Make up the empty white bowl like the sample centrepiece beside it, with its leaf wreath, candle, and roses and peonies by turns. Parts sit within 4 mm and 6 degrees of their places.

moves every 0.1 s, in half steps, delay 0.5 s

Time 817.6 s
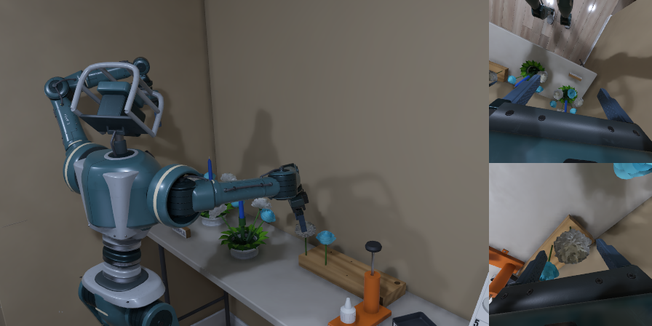C519 R545716678520598501489501599095e525642605 L406618707501600500421501562110e334579691

hold
R500498500498500499497
R500498500498500499496
R499500502500500500497
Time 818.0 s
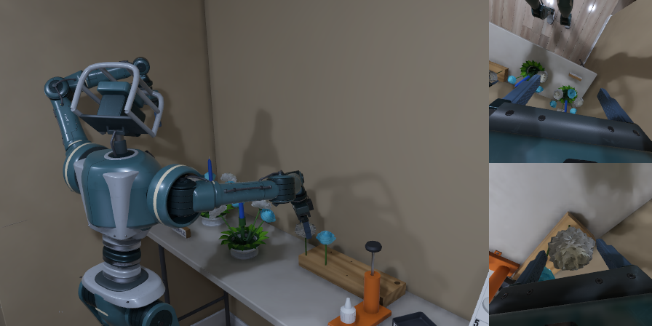C519 R550722679520598501489501599095e523647608 L406618707501600500421501562110e334579691

hold
R500500500500500500497
hold
R500500500500500500497
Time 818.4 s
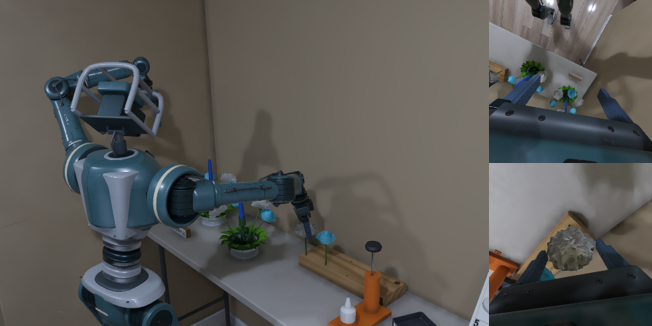C519 R550722679520598501489501599091e523647608 L406618707501600500421501562110e334579691

hold
hold
hold
R500480500
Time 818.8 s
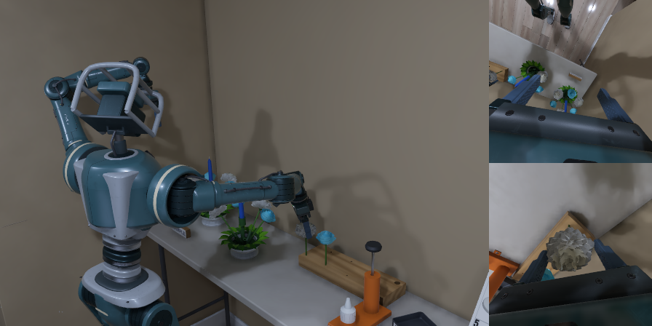C519 R550722679520598501489501599086e523647608 L406618707501600500421501562110e334579691

R500460500
R500444500
R496442499
R487440499504500501500
R477446499507498501500
R470464498507498501500
R467482498507500501500
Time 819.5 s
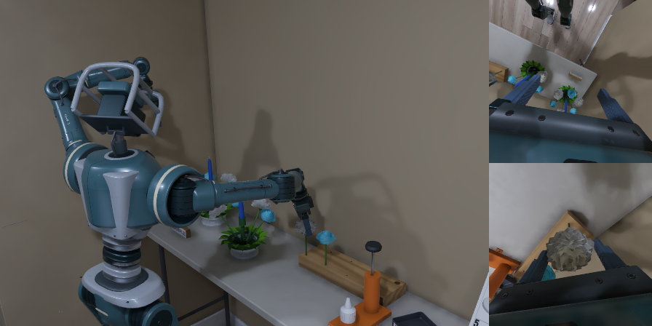C519 R550718679520598501489501599086e524645607 L406618707501600500421501562110e334579691

R480494498506500502500
R494498500
hold
hold
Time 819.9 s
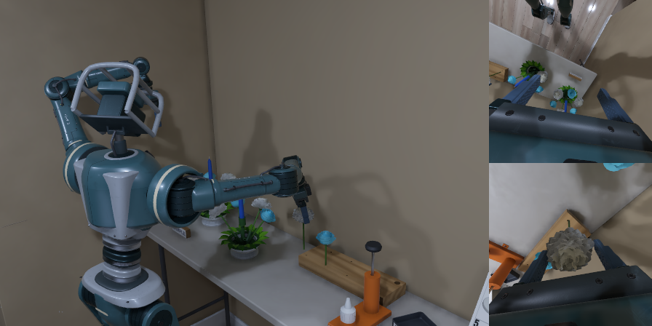C519 R546704679520598505488497599085e526638602 L406618707501600500421501562110e334579691

hold
R484498500504500498500
R463494500508498499500
R440492498516496500500
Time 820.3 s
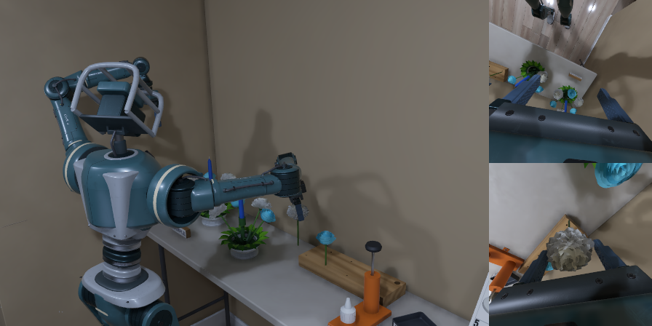C519 R542703678519598508488494599085e527638600 L406618707501600500421501562110e334579691

R423492496523496501500
R410494496527496502500
R402494496529496504500e506500463
R399494497530496505500
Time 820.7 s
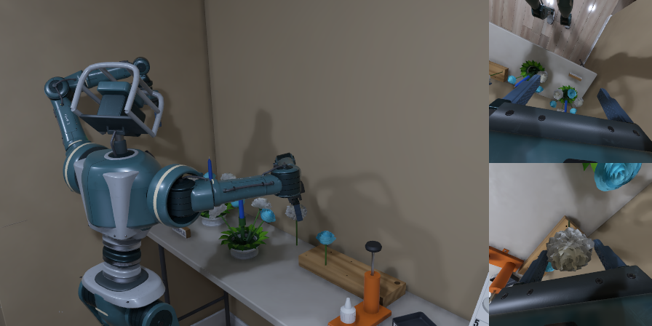C519 R540703678519598510488492599085e527638599 L406618707501600500421501562110e334579691

R402496496530494505500
R412500497529494504500
R422504498524494503500
R442508500517496502500
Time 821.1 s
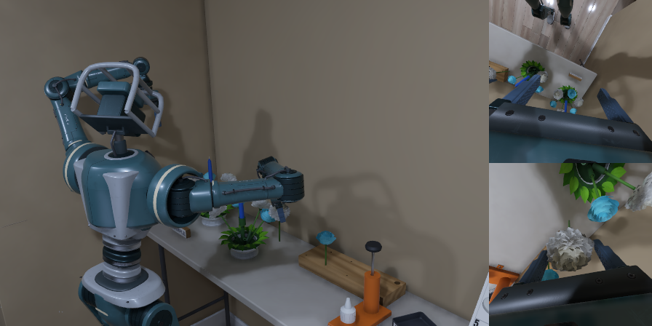C519 R522701678518594528485474596085e529638591 L406618707501600500421501562110e334579691

R463508500511496502500
R483506498
hold
R500500500
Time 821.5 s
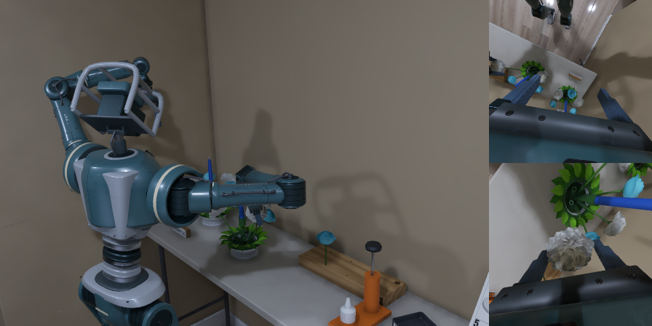C519 R502700677514586549482453587085e529640585 L405618707501600500421501562110e334578691

hold
hold
hold
hold
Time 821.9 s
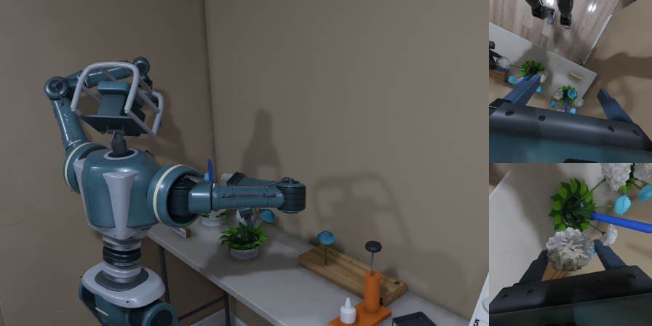C519 R495702677512582555481447583085e529644584 L406618707501600500421501562110e334578691

R493510508
R487520515498500499500
R487520515
R489516512498502499500
R496518510
R504518511
R509518511
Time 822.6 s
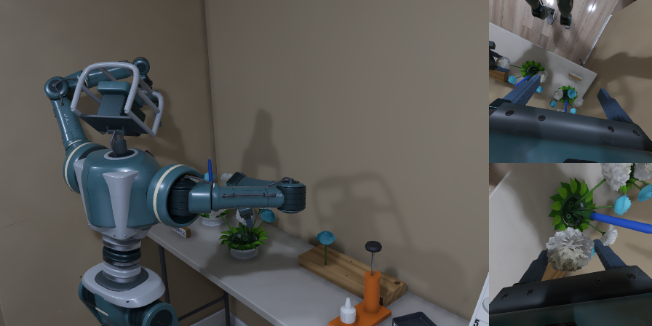C519 R494702677511583555481447583085e529644585 L406618707501600500421501562110e334578691

R506520511
R501524514
R497528519
R496530520e493508526
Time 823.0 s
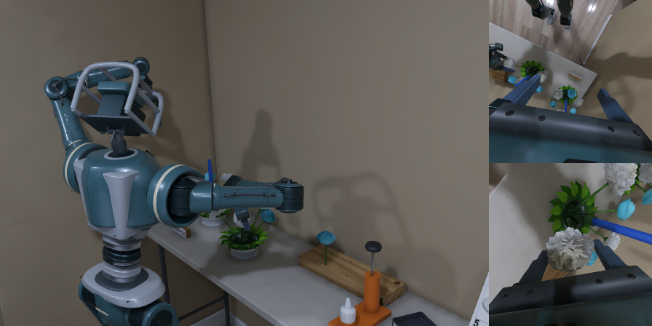C519 R492707680513583554481448584085e528647590 L405618707501600500421501562110e334578691

R495528517e493508523
R498516509
hold
R499508502
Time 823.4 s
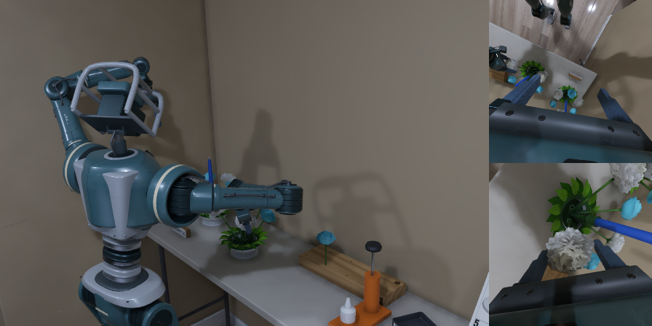C519 R493712684513583554481448583085e527650594 L405618707501600500421501562110e334578691

hold
R499508502497500500513
hold
hold
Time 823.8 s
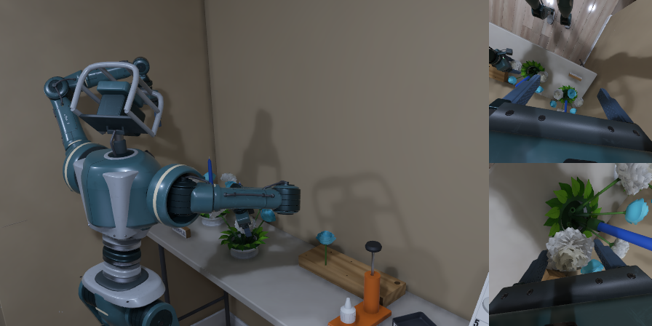C519 R492716686513583555481448583085e526651596 L405618707501600500421501562110e334578691

hold
hold
hold
hold
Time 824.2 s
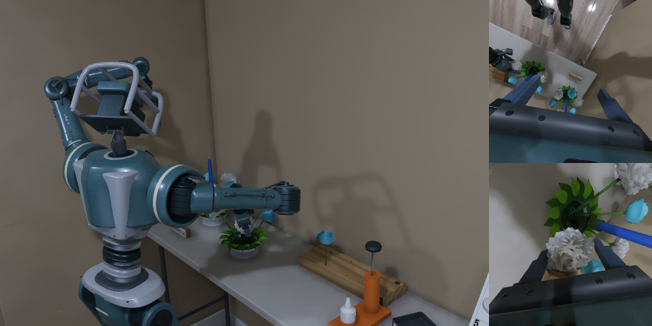C519 R492716686513583555481448583087e526651596 L405618707501600500421501562110e334578691

R499482489
R497462476
R494448468
R499442462
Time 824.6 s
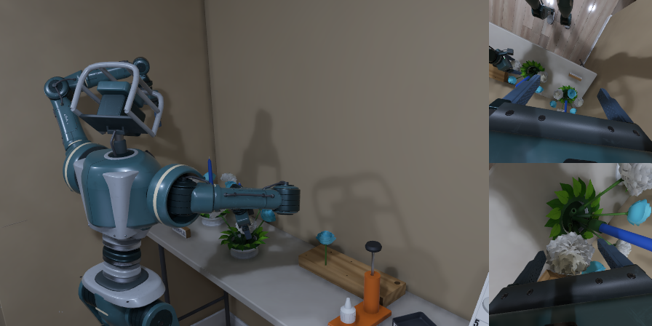C519 R492717686513583554481449584098e526651597 L405618707501600500421501562110e334578691

R531452458493502499500
R568470459486504498500
R591488466480506498500
R603500471476508497488
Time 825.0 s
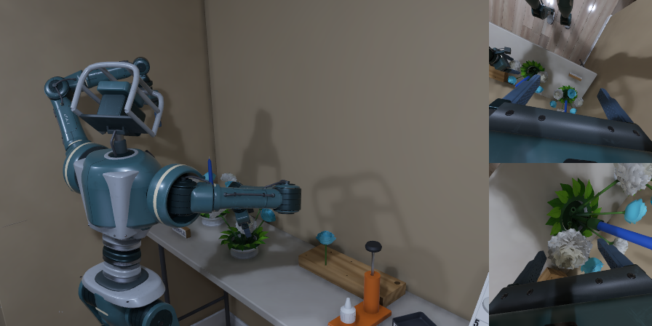C519 R492713684513583554481449584098e527649595 L406618707501600500421501562110e334578691

R607508472474508499500
R606512473474508499500
R606514473474508499500e502488501
R606512476476508497500e501488511
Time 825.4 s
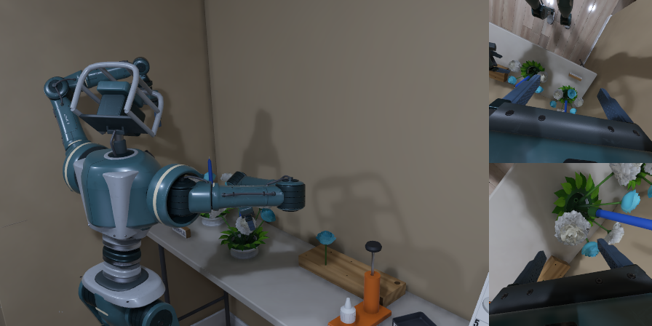C519 R499703675514586549482453586098e529642585 L405618707501600500421501562110e334578691

R606512476476506497500e501496520
R603512473474506499500e500498524
R592510474477506499500
R578506478483504498500
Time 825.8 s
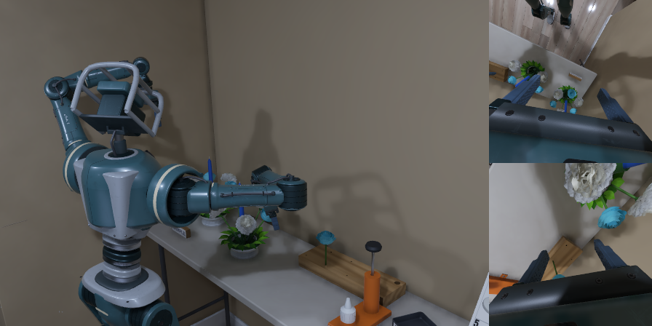C519 R522704669518593532487470595086e530639579 L405618707501600500421501562110e334578691

R556506482489504498500
R533502489493502499500
R518500495
R510500498
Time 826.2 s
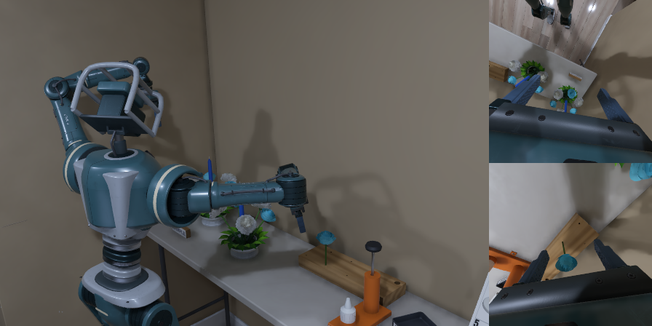C519 R545707663519597512492489599086e529638583 L405618707501600500421501562110e334579691

hold
hold
hold
R507514504498500499500
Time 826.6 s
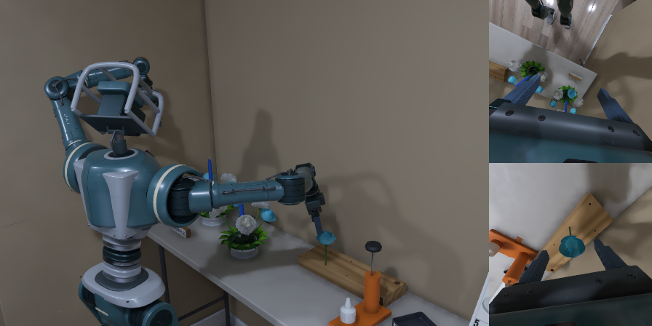C519 R559708659520598502494499600086e529638587 L406618707501600500421501562110e334578691

R514528505496500499500
R516536503
R517538502
R517540499
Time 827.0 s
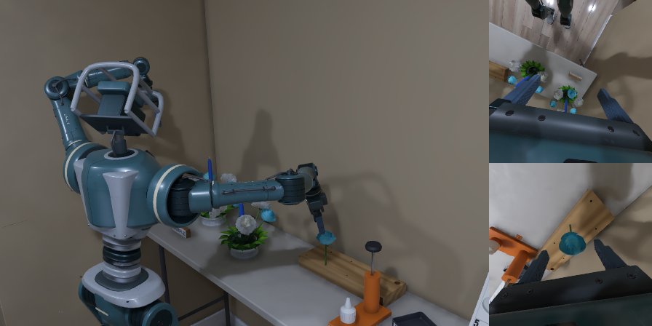C519 R559708659520598502494499600086e529638587 L406618707501600500421501562110e334578691

R516538500500500500497
R514534502498500499496
R511526502501500498497
R506514500
